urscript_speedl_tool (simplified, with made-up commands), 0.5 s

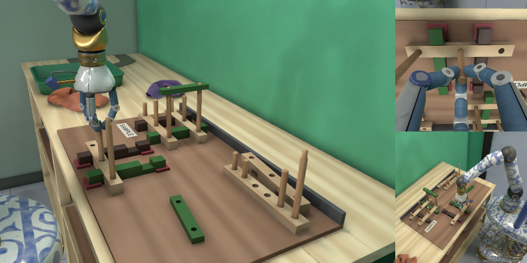R -230 334 795, -1 100 3, 3 -3 100, 6, tips 0 -10 145, 11 7 146, -10 5 146. Base. Camera 472, 1 40 92, 100 -2 0

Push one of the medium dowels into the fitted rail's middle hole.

speedl(in_tool([0.000, -0.001, 0.017, 0.00, 0.00, 0.00]), a=5)
rq_move(255)
set_thumb([0.000, -0.032, 0.022])
set_index([0.040, 0.024, 0.036])
set_middle([-0.040, 0.024, 0.036])
set_base([0.000, 0.000, 0.000])
